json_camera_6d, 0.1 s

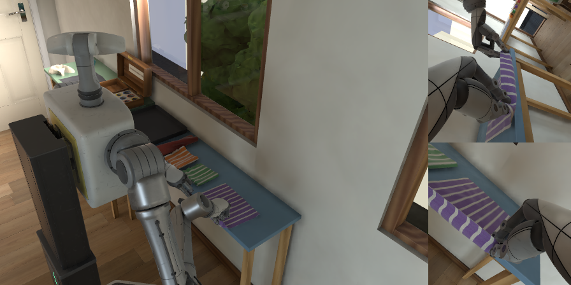R 17 304 1502, 9 75 66, 66 -54 52, 0, tips 17 43 135, 27 54 136, 8 54 137, -11 47 60. L -109 213 1633, 54 62 57, -65 -12 75, 0, tips 17 -44 134, 27 -56 136, 6 -50 134, -11 -46 60. Base. Camera 1137, 3 -83 -56
{"right": {"position": [0.017, 0.304, 1.502], "rotation": [-0.743, -0.389, 0.544, 0.663, -0.535, 0.523], "gripper": 0.000, "thumb": [0.017, 0.043, 0.135], "index": [0.027, 0.054, 0.136], "middle": [0.008, 0.054, 0.137], "ring": [-0.011, 0.047, 0.060]}, "left": {"position": [-0.109, 0.213, 1.633], "rotation": [-0.532, 0.776, -0.340, -0.650, -0.116, 0.751], "gripper": 0.000, "thumb": [0.017, -0.044, 0.134], "index": [0.027, -0.056, 0.136], "middle": [0.006, -0.050, 0.134], "ring": [-0.011, -0.046, 0.060]}, "base": [0.000, 0.000, 0.000]}

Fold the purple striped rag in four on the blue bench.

{"right": {"position": [0.025, 0.294, 1.500], "rotation": [-0.734, -0.399, 0.549, 0.677, -0.495, 0.545], "gripper": 0.000, "thumb": [0.019, 0.060, 0.130], "index": [0.024, 0.047, 0.133], "middle": [0.006, 0.045, 0.133], "ring": [-0.011, 0.047, 0.060]}, "left": {"position": [-0.100, 0.201, 1.632], "rotation": [-0.557, 0.753, -0.351, -0.641, -0.120, 0.758], "gripper": 0.000, "thumb": [0.018, -0.055, 0.130], "index": [0.023, -0.045, 0.132], "middle": [0.006, -0.046, 0.132], "ring": [-0.011, -0.046, 0.060]}, "base": [0.000, 0.000, 0.000]}
